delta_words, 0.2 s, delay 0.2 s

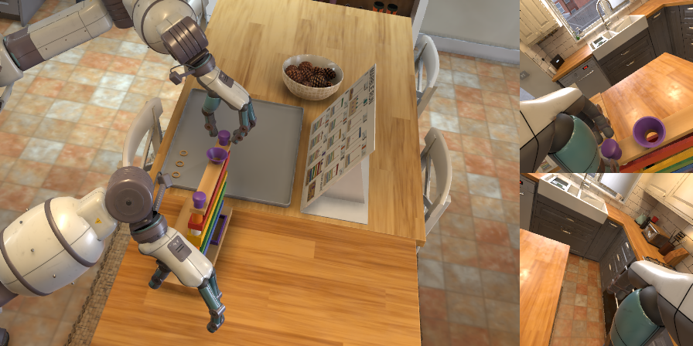R -12 1058 832, 0 100 0, 85 0 -52, 119, tips 21 -14 152, 30 130 154, 6 130 155. L 43 1045 1340, 0 100 0, -99 0 11, 35, tips 21 -31 153, 34 -85 155, 9 -86 154. Base. Camera 1345, 8 65 75, 99 -12 0

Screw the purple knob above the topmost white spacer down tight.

R right 0 tipaway 0t500500500 L up 1 near 2 close 3t500497500i500503500m500502500 B500500500
